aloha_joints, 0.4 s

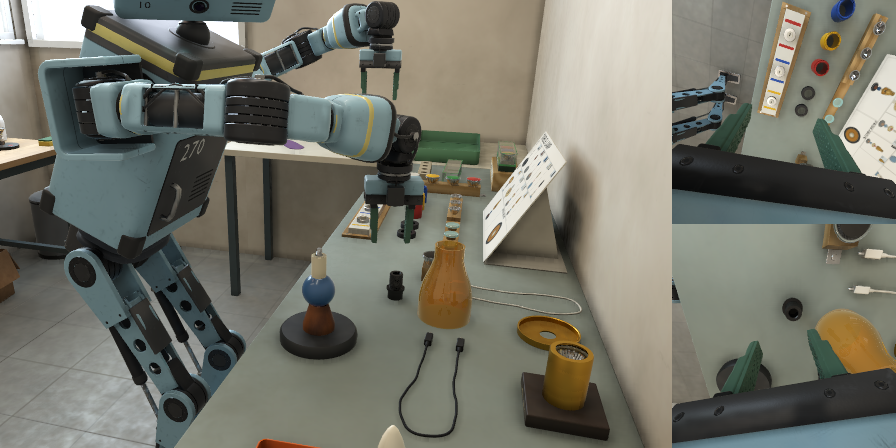R joints 118 19 -104 80 97 -78 -46, 557 -85 141, 0 0 -100, 96 28 0, 55. L joints 156 71 -110 102 107 -106 126, 426 432 361, 1 0 -100, 100 8 1, 74. Torso joints 434. Base. Camera 709 -1115 529, -24 91 -33, 97 26 2
[2.725, 1.245, -1.926, 1.786, 1.871, -1.858, 2.191, 0.67, 2.063, 0.328, -1.819, 1.392, 1.692, -1.367, -0.808, 0.50, 0.434, 0.000, 0.000, 0.000]

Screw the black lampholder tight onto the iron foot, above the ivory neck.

[2.725, 1.245, -1.926, 1.786, 1.872, -1.858, 2.190, 0.67, 1.998, 0.267, -1.824, 1.308, 1.652, -1.327, -0.872, 0.50, 0.434, 0.000, 0.000, 0.000]
